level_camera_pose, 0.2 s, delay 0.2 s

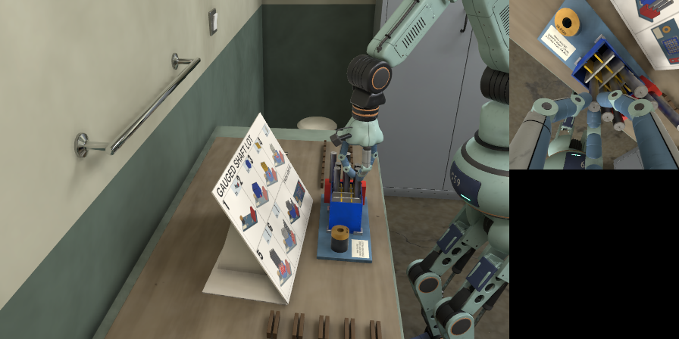R 240 574 1034, -2 100 0, -11 0 99, 9, tips 0 -12 146, 11 6 146, -12 7 146. Base. Camera 750, -1 47 88, 100 3 0
R560644508498600500489500599009t500500500i500500500m500500500 B500500500

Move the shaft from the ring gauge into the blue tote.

R560644508498600500489500599021t500490498i508506499m501500500
